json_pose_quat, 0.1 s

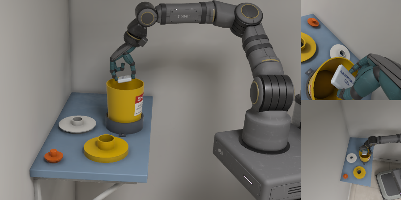R 405 -313 178, -20 7 -98, 87 -44 -21, 28, tips 12 10 105, 12 65 106, 5 37 61. Base. Camera 776 941 652, -32 -86 -39, -94 33 4
{"arm": {"position": [0.405, -0.313, 0.178], "rotation": [0.084, -0.845, -0.524, 0.066], "gripper": 0.028, "thumb": [0.012, 0.010, 0.105], "index": [0.012, 0.065, 0.106], "middle": [0.005, 0.037, 0.061]}, "base": [0.000, 0.000, 0.000]}

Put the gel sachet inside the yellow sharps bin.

{"arm": {"position": [0.405, -0.312, 0.144], "gripper": 0.025, "thumb": [0.012, 0.012, 0.105], "index": [0.012, 0.063, 0.106], "middle": [0.005, 0.037, 0.060]}}
